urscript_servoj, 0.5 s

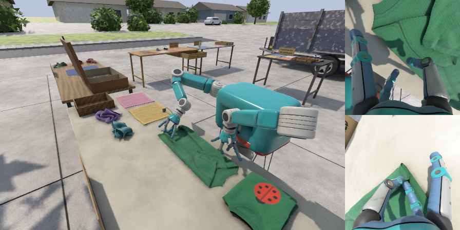R joints 94 75 -97 134 -143 61 93, 497 -237 31, 70 9 -71, -70 -9 -71, 0, tips 0 -5 125, 75 0 122, 0 8 124, -75 0 122. L joints 118 47 -96 132 -75 65 110, 303 97 47, 0 0 -100, 99 14 0, 26, tips 0 20 123, 92 0 112, 0 -20 123, -93 0 111. Torso joints 297. Base. Camera 862 562 640, -40 -78 -49, -89 46 -1
servoj([1.6344, 1.3041, -1.6918, 2.3427, -2.4943, 1.0663, 1.6264]) # right
rq_move(255) # right
set_thumb([0.000, -0.005, 0.125]) # right
set_index([0.075, 0.000, 0.122]) # right
set_middle([0.000, 0.008, 0.124]) # right
set_ring([-0.075, 0.000, 0.122]) # right
servoj([2.0617, 0.8278, -1.6728, 2.2984, -1.3091, 1.1305, 1.9123]) # left
rq_move(202) # left
set_thumb([0.000, 0.020, 0.123]) # left
set_index([0.092, 0.000, 0.112]) # left
set_middle([0.000, -0.020, 0.123]) # left
set_ring([-0.093, 0.000, 0.111]) # left
set_torso([0.297])
set_base([0.000, 0.000, 0.0000])

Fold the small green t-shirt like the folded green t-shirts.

servoj([1.6379, 1.3100, -1.7000, 2.3548, -2.5023, 1.0679, 1.6359]) # right
set_thumb([0.000, -0.001, 0.120]) # right
set_index([0.084, 0.000, 0.118]) # right
set_middle([0.000, 0.000, 0.117]) # right
set_ring([-0.084, 0.000, 0.117]) # right
set_index([0.096, 0.000, 0.108]) # left
set_ring([-0.096, 0.000, 0.108]) # left
set_base([0.000, 0.000, 0.0001])
